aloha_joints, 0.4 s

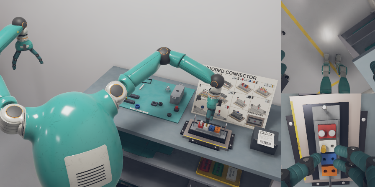R joints 149 95 71 85 64 77 78, -131 -684 109, 0 0 -100, 63 -78 0, 18, tips 0 -18 145, 12 18 146, -12 15 146. L joints 128 45 -73 64 -72 109 -39, 552 98 274, 0 0 -100, 0 -100 0, 126, tips 0 75 145, 12 -74 147, -12 -74 147. Torso joints 435. Base. Camera -999 208 1031, 73 -40 -55, -46 -89 4
[2.240, 0.786, -1.281, 1.114, -1.264, 1.894, -0.687, 1.00, 0.000, 0.075, 0.145, 0.012, -0.074, 0.147, -0.012, -0.074, 0.147, 2.607, 1.662, 1.236, 1.485, 1.123, 1.344, 1.369, 0.14, 0.000, -0.018, 0.145, 0.012, 0.018, 0.146, -0.012, 0.015, 0.146, 0.435, 0.000, 0.000, 0.000]

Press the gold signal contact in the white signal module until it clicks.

[2.240, 0.787, -1.281, 1.114, -1.264, 1.894, -0.687, 1.00, 0.000, 0.075, 0.145, 0.012, -0.074, 0.147, -0.012, -0.074, 0.147, 2.610, 1.655, 1.274, 1.473, 1.104, 1.316, 1.401, 0.15, 0.000, -0.019, 0.145, 0.012, 0.018, 0.147, -0.012, 0.016, 0.146, 0.435, 0.000, 0.000, 0.000]
